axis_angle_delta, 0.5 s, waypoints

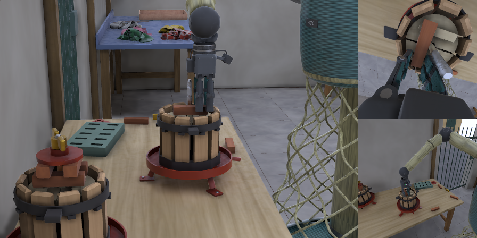R 705 152 963, 0 1 -100, -38 -93 -1, 34. Base. Camera 1421 1436 1363, -42 -86 -29, -90 44 0

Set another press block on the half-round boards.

position: 0.0 -2.2 9.0; rotation: -0.84 -0.54 0.00 0.3
base: 0.0 0.0 0.0
